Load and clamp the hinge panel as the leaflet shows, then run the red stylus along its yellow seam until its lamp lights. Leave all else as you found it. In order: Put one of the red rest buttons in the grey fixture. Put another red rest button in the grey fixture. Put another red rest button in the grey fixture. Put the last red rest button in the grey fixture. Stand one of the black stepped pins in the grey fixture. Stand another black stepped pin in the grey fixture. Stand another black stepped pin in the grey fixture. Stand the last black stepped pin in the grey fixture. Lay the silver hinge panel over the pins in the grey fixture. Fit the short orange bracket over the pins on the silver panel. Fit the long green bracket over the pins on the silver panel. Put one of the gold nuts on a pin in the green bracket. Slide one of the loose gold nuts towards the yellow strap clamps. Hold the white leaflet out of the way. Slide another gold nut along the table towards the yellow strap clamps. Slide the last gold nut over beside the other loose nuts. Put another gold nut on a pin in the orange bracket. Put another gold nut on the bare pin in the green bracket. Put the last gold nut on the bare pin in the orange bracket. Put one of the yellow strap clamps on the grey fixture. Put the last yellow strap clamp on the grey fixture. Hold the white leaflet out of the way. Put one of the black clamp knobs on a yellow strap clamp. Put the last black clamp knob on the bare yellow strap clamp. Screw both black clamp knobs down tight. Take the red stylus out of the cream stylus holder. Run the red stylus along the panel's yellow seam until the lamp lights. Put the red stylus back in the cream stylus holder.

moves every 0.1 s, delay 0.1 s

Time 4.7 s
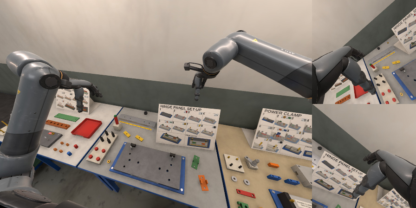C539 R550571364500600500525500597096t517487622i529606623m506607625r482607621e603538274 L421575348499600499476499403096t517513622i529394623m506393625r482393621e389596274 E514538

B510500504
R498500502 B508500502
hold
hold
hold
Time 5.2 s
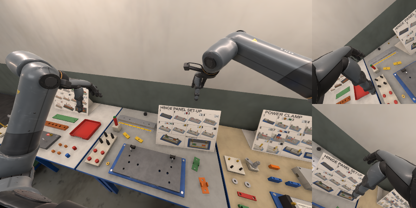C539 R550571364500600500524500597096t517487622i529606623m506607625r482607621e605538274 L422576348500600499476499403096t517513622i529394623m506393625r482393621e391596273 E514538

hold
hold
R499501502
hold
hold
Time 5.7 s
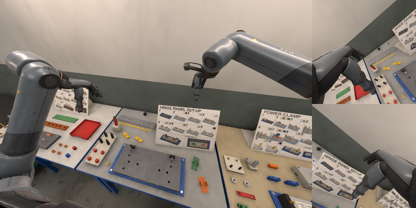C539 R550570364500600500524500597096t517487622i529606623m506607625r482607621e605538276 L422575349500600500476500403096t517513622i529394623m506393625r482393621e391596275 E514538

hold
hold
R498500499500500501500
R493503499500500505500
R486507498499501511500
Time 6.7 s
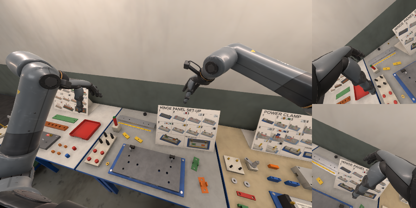C539 R535574360464593498526513596096t517487622i529606623m506607625r482607621e607544274 L422575349500600499476499403096t517513622i529394623m506393625r482393621e390596275 E514538

R459484484486514552500e512530488
R466474484481517557500e511532486
R478465488476520561500e511534483
R494456495470522565500e512534478
R514456503464524569500e511537474
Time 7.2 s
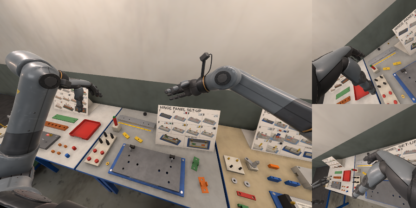C539 R513562353403523501515561578096t517487622i529606623m506607625r482607621e613560268 L422575349500600499476499403096t517513622i529394623m506393625r482393621e390596275 E514538

R535462511459525570500e510536471
R554474518456525571500e509534468
R570492522453525572500e507533466
R581514522452525573500e505531464
R586537517452525573500
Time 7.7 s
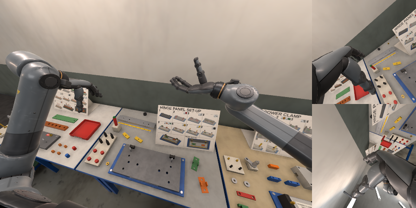C539 R535543361453439563439574527096t517487622i529606623m506607625r482607621e618577253 L421575349500600499476499403096t517513622i529394623m506393625r482393621e390596275 E514538

R584559508452526571500
R576575496454527568500
R565585483456528564500
R552589471459529559500
R538589461461530554500
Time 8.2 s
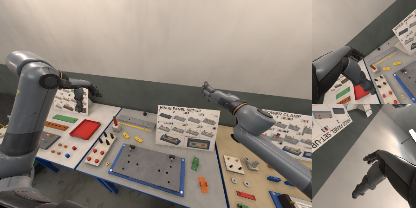C539 R579577364538515591409486540096t517487622i529606623m506607625r482607621e619588232 L421575349500600499476499403096t517513622i529394623m506393625r482393621e390596275 E514538

R525583453463530548500e498506468
R515573448466528541500e499500471
R507563447469526535500e498500474
R501552450472524528500e498500478
R498541455476520522500e498499484
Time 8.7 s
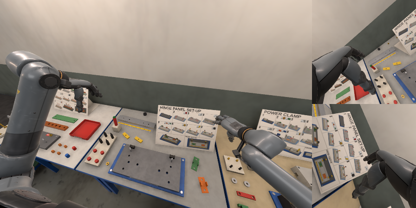C539 R592621338524590536467473591096t517487622i529606623m506607625r482607621e618591214 L421575349500600499476499403096t517513622i529394623m506393625r482393621e390596275 E514538

R496531462480516517500e499498486
R496521471485512512500e499498490
R497512481490508507500e500498494
R499506490495504503500
hold
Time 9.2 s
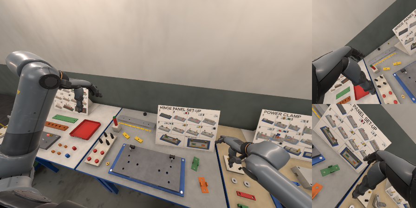C539 R589637318501600501498499600096t517487622i529606623m506607625r482607621e617591207 L421575349500600499476499403096t517513622i529394623m506393625r482393621e390596275 E514538

R500500500
hold
hold
E492508
E472527
E451548
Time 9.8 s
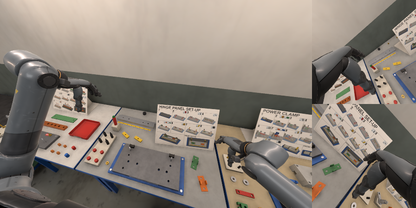C540 R588637319500600500497500600096t517487622i529606623m506607625r482607621e618590209 L420575348500600499477499403096t517513622i529394623m506393625r482393621e389595273 E513539

E443556
E456543
hold
hold
hold
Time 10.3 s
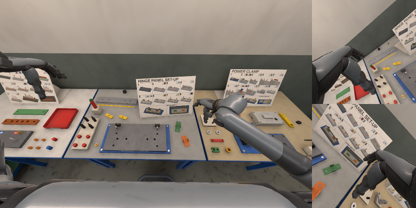C552 R566632339500600500475500597096t517487622i529606623m506607625r482607621e619586238 L396571330500600499499499400096t517513622i529394623m506393625r482393621e383591250 E500552

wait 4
Lr500501500
Lr502518501
Lr504547491
Lr505563462
Lr503546446
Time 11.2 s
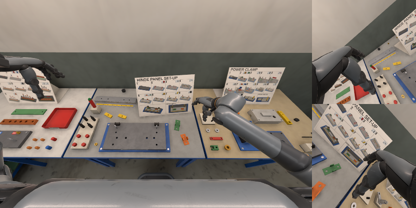C552 R565632339500600500475500597096t517487622i529606623m506607625r482607621e619586239 L395571329500600499500499400096t517513622i529394623m506393625r485426618e382591250 E500552

Lr501520457
hold
Lr500500495
Lt500498501i500502501m500502500r500500498
L498500496500504500500t500493502i499507501m500508500e497498493
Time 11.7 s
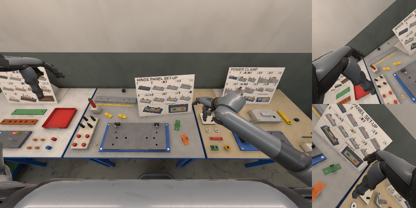C552 R565632339500600500475500597096t517487622i529606623m506607625r482607621e619586239 L395571329500600499500499400096t517513622i529394623m506393625r487460568e382591250 E500552

L495500492500508500500t500489502i499511501m500512500e494495485
L492500488500512500500t500490501i499512500m500512500e494494481
L490500486500516500500t500488500i499511500m500512500e495494481
L490500485500518500500t500490500i499512500m500512500e495494482
L491500486500518500500t500490500i499512500m500512500e495493483
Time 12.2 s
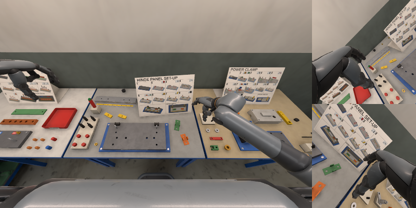C552 R565632339500600500475500597096t517487622i529606623m506607625r482607621e619586239 L391571324500600500479500402072t517498624i527410625m506409625r487460567e380589243 E500552

L489500484500518499500t500488500i499512500m500512500e495491482
L488501481500518499500t500489500i499511500m500512500e497493481
L488513480500516500500t500490500i500505500m500505500e499496475
L488527482500515500500t500497500i500504500m500505500e502497468
L491540487499512500500t500493499i500505499m500505499r500500499e505501467
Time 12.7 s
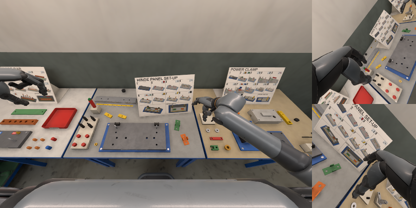C552 R565632339500600500475500597096t517487622i529606623m506607625r482607621e619586239 L386574314500600500449500414041t517483624i526426625m506425625r487460567e378585232 E500552

L494548492500508500500t500500499i500502500m500502500r500499500e511510473
L496554495500505500500t500497500i500502500m500502500r500499500
L497554496500505500500i500498500m500499500r500500501
L498553495500505500500i500499500m500499500
L497553495500505501500r500501500
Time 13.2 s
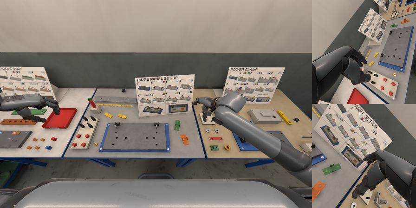C552 R565632339500600500475500597096t517487622i529606623m506607625r482607621e619586239 L383601310501600500437501422035t517479624i526428624m506428624r487459567e384591218 E500552

L497553495500505501500
L497553494500505500500
L497553495500505500500
L497553495500505500500
L497553495500505501500
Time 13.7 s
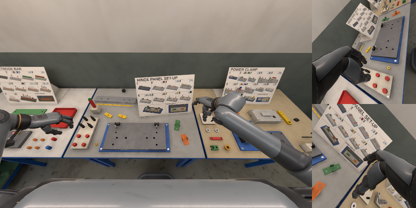C552 R565632339500600500475500597096t517487622i529606623m506607625r482607621e619586239 L381630308500600500430500428035t517479624i526427625m506427624r487460567e391598212 E500552

L496552495500505501500
L497550495500505500500
L497547496500505500500
L498537497500504501500
L499526498
